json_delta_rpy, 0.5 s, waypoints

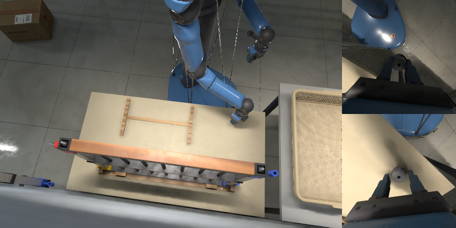R 386 -4 629, -1 0 -100, -26 97 0, 50. L 139 211 787, -7 0 -100, 8 100 0, 34. Base. Camera 628 -534 2010, -31 14 -94, 45 89 -2

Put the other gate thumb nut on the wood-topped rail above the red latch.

{"right": {"position": {"x": -0.2, "y": 0.1, "z": -6.8}, "rotation": {"roll": 0.1, "pitch": -0.5, "yaw": 0.5}, "grip": 0.11}, "left": {"position": {"x": 0.0, "y": -0.1, "z": 0.1}, "grip": 0.00}, "base": {"forward": -0.1, "left": -0.1, "turn_left": 0.0}}
